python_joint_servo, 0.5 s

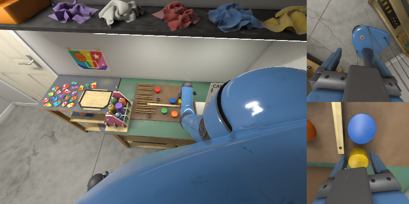R joints 38 20 66 0 -86 -111, 450 -509 880, 0 0 -100, 95 -30 0, 70. L joints 3 -42 122 0 -80 0, 172 220 885, 0 0 -100, 5 -100 0, 94. Torso joints 829. Base. Head -28 58. Camera 91 -33 1741, 47 -25 -85, -47 -88 0
right.servo_j([0.669, 0.349, 1.144, -0.004, -1.494, -1.938])
right.gripper.move(0.070)
left.servo_j([0.047, -0.732, 2.131, -0.001, -1.401, 0.002])
left.gripper.move(0.094)
torso.move(0.829)
base.move(0.000, 0.000, 0.000)
head.move(-0.487, 1.012)

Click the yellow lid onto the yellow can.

right.servo_j([0.669, 0.348, 1.144, -0.004, -1.492, -1.938])
right.gripper.move(0.049)
head.move(-0.489, 1.011)
